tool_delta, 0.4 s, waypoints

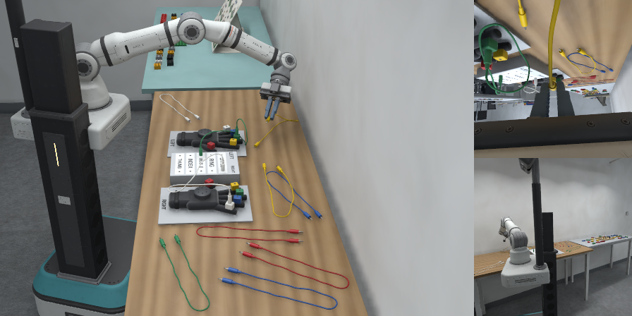R 127 918 1856, -27 60 -75, 95 2 -33, 10. Base. Camera 1051, 1 51 86, 100 -1 0

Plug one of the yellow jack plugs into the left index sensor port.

R442473477509550476490 B500500500
